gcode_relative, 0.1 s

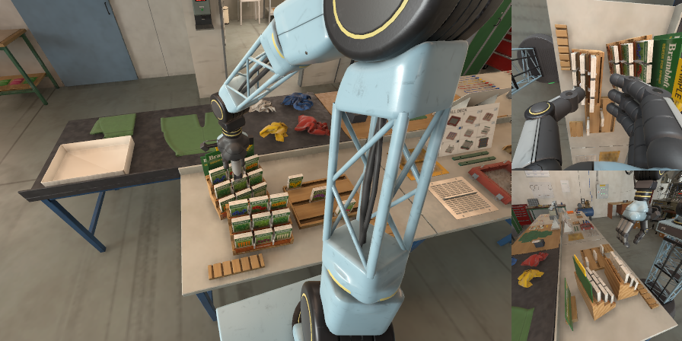R 590 89 458, 7 -1 -100, 99 -8 7, 41, tips 0 -33 176, 30 31 179, 0 31 178, -30 31 178. Base. Camera 17 181 1068, 66 -19 -73, -28 -96 0

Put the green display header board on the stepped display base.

G91 G1 X8.6 Y0.6 Z7.1 A0.0 B0.0 C0.0 S28.9
M100 (thumb) 0.0 4.0 0.0
M100 (index) 0.0 -4.0 0.0
M100 (middle) 0.0 -3.0 0.0
M100 (ring) 0.0 -3.0 0.0
